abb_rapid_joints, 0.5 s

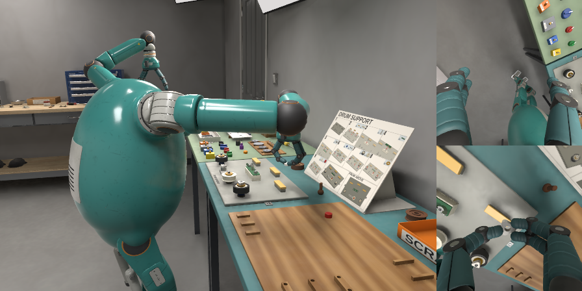R joints 77 61 -60 100 -93 94 -57, 472 -225 100, 1 -2 -100, 37 -93 2, 11, tips 0 -18 130, 12 10 132, -12 9 131. L joints 103 124 -68 101 -68 114 -44, 249 542 348, 5 2 -100, 65 -76 2, 126, tips 0 75 145, 12 -74 147, -12 -74 147. Torso joints 483. Base. Camera -327 -1130 469, 48 85 -24, 87 -50 -2
T_ROB_R: MoveAbsJ [77.2,61.0,-60.4,100.4,-93.4,93.9,-56.8], vmax, fine, tool0;
T_ROB_R: g_MoveTo 10.8;
T_ROB_R: Set_thumb [0.0,-18.1,130.2];
T_ROB_R: Set_index [11.5,10.5,131.5];
T_ROB_R: Set_middle [-11.5,9.2,131.2];
T_ROB_L: MoveAbsJ [102.9,123.9,-67.7,101.3,-68.3,113.7,-44.1], vmax, fine, tool0;
T_ROB_L: g_MoveTo 126.1;
T_ROB_L: Set_thumb [0.0,75.1,145.4];
T_ROB_L: Set_index [11.5,-74.0,146.6];
T_ROB_L: Set_middle [-11.5,-74.0,146.6];
Set_torso [482.8];
Set_base [0.0,0.0,0.0];

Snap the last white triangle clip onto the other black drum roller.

T_ROB_R: MoveAbsJ [84.4,41.7,-63.8,96.9,-95.5,95.9,-57.6], vmax, fine, tool0;
T_ROB_R: g_MoveTo 0.0;
T_ROB_R: Set_thumb [0.0,-11.1,126.1];
T_ROB_R: Set_index [11.5,4.5,128.5];
T_ROB_R: Set_middle [-11.5,4.2,128.2];
Set_base [0.1,0.0,0.0];
